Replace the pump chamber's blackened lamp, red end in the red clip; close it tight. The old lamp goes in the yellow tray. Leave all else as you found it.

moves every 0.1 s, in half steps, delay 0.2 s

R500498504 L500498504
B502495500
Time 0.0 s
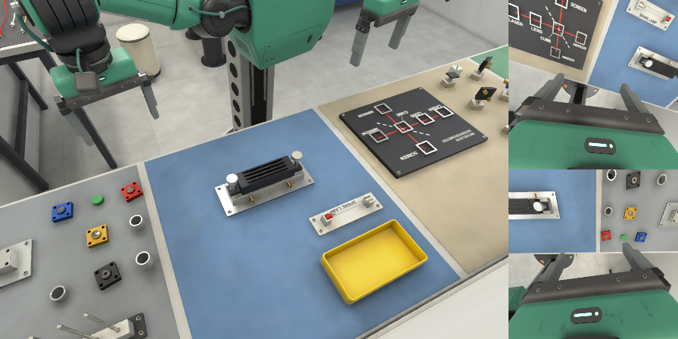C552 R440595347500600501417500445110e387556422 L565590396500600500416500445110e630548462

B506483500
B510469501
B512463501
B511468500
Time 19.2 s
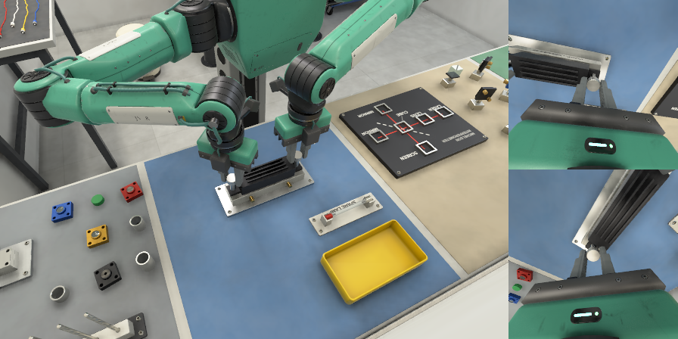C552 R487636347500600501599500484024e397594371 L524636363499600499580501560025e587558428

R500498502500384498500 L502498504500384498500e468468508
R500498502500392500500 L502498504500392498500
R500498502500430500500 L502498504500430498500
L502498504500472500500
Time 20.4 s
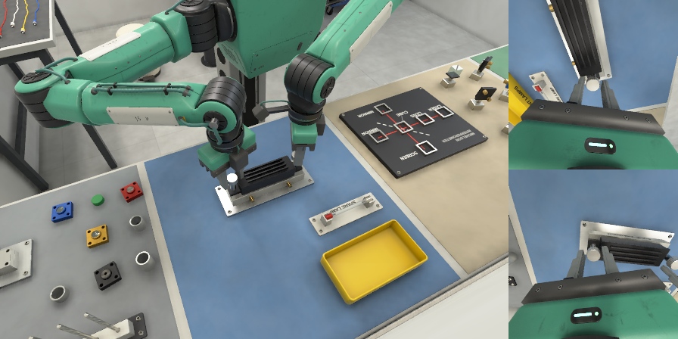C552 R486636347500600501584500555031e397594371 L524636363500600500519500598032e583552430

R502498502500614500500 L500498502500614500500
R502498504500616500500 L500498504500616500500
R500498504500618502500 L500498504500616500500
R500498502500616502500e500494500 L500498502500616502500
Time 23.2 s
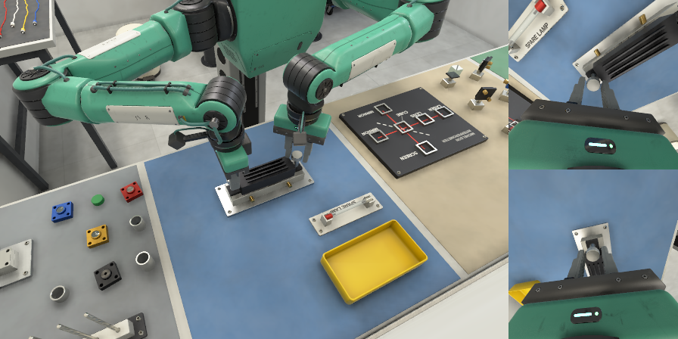C552 R486636347500600501462499593031e397593371 L524636363500600500407500537032e595580424

R500498502498424500500e502496500 L500498502500424500500
R500496504498400500500 L502498502500400500500e492484500
R500496504500388500500 L502498502498388500500
R500496504500384500500 L502498502498384498500
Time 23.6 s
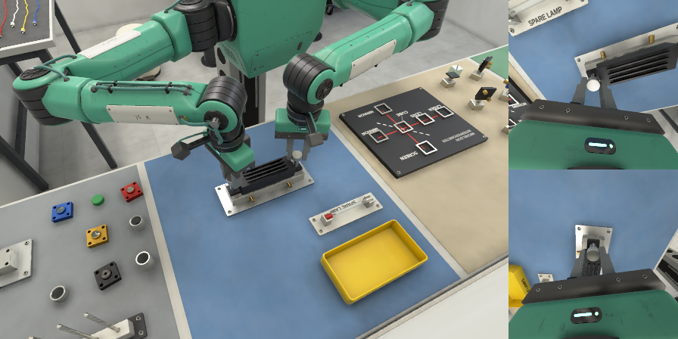C552 R486636347500600500423500563024e397593371 L524636363500600501401500488025e594579424

R500496504500384500500 L502498502500384498500
R500496504500382500500e500498500 L502498502500382498500
R500496504500384500500 L502498502500384498500
R500496504500384500500 L502498502500384498500
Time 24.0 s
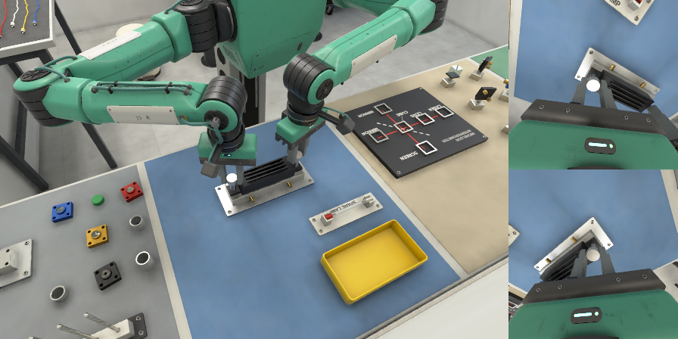C552 R486636347499600500401499484024e397593371 L524635363500600501443500418025e594575424

R500496504500384498500 L504498502500384498500
R500496504500384498500 L504498504500384498500
R500496504500386500500e500500500 L504498504500384498500
R500496504500384500500 L504498504500384498500
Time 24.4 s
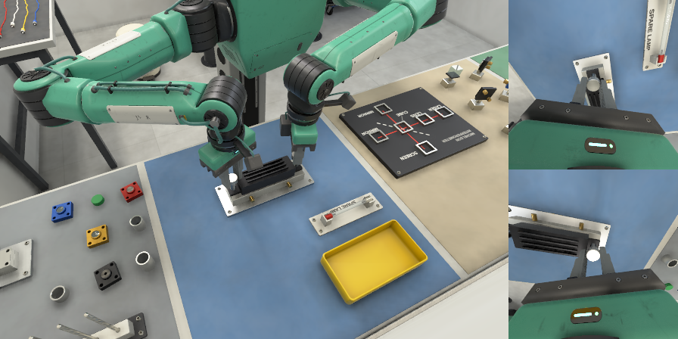C552 R486636347500600500445500417024e397594371 L524635363499600501522501402025e593572425

R500496504500384500500 L502498504500384498500
R500496504500384500500 L502498504500384498500e484474503
R500496504500382500500 L502498504500384498500
R500496504500382498500e498496502 L502498504500382498500
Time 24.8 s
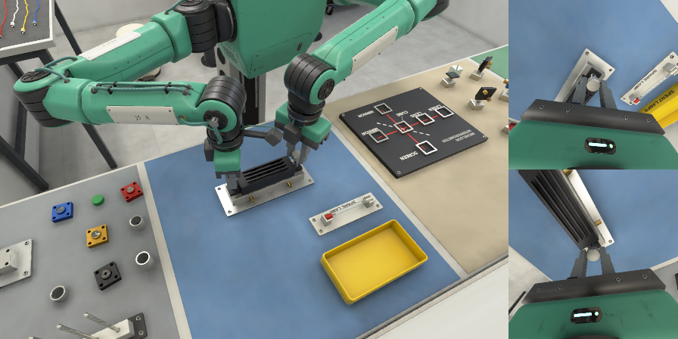C552 R486636347500600500524500403024e397594371 L524635363499600500587501451025e592567426

R500496504500386498500 L502498504500384498500
R500496504498384498500 L502498504500384498500
R500496504498384500500 L502498504500386498500
R500496504498382500500 L502500504500384498500
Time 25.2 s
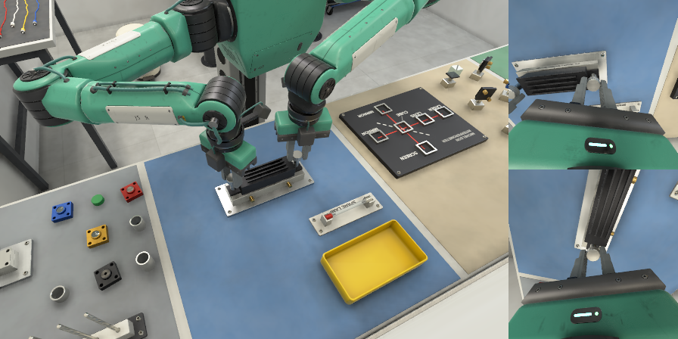C552 R486636347500600500588500453024e397594371 L524635363499600500595501532025e589561427

R500496504500384500500e500498500 L502500504500384498500
R500496504500384500500 L502500504500384498500e468468508
R500496504500384500500 L502500504500384498500
R500496504500392500500 L502500504500392498500
